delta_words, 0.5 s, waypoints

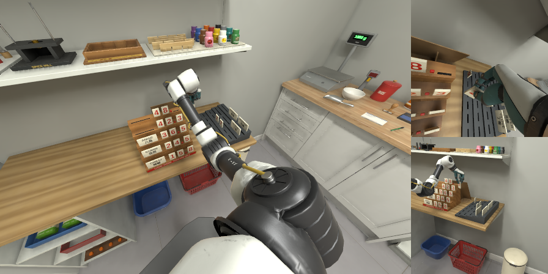R -80 431 664, 0 100 4, 1 -4 100, 2, tips 15 39 124, 24 55 125, 7 55 125, -10 42 56, -22 42 51. Base. Head -45 46. Camera 686, 0 72 69, 100 0 0

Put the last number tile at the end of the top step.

R left 87 up 21 away 15 tipaway 1 ccw 27 close 2t501511496i499494498m499494497r500499500l501499501 B500500500 E501500
